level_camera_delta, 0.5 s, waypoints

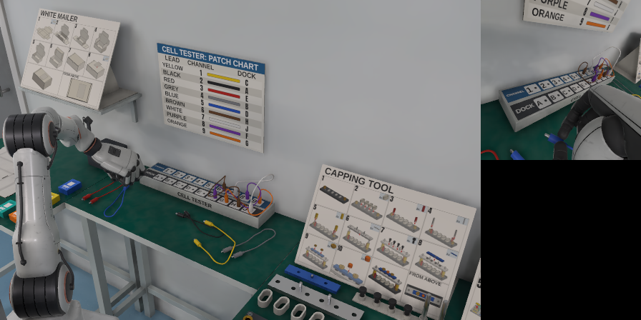R -401 915 1481, 0 96 27, 100 1 -3, 0, tips 24 53 154, 26 79 156, 9 64 89, -14 61 80, -31 59 72. Base. Camera 983, 0 49 87, 100 1 0

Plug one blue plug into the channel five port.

R507305453534500505501t501510496i501490495m500500500r500500500l501500500
